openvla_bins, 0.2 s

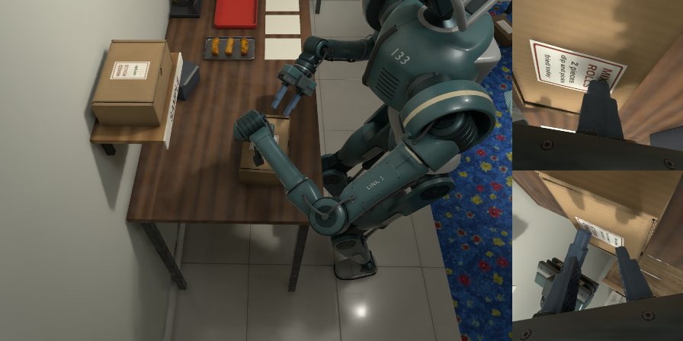R 76 -189 1242, -50 86 9, 77 40 49, 39. L 0 -98 1232, 6 8 99, -100 -5 7, 0. Base. Camera 1078, -2 -54 -84

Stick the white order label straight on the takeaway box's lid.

130 98 140 128 128 128 118 145 126 120 128 127 129 49 128 128 128
